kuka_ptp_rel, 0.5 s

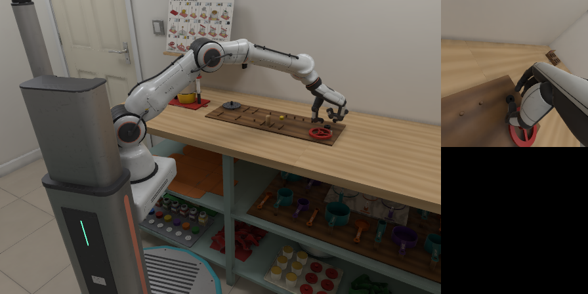R joints 49 51 58 -38 45 30, 572 -662 895, 0 -2 -100, 26 -97 2, 20, tips 24 38 155, 24 96 156, 8 62 105, -14 57 94, -30 55 84. Torso joints 467. Base. Camera -795 -582 1495, 84 25 -48, 27 -96 -3

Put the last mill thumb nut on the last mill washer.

PTP_REL {A1 0.08, A2 1.09, A3 2.16, A4 -0.64, A5 -4.30, A6 2.80}
GRIP(19.3)
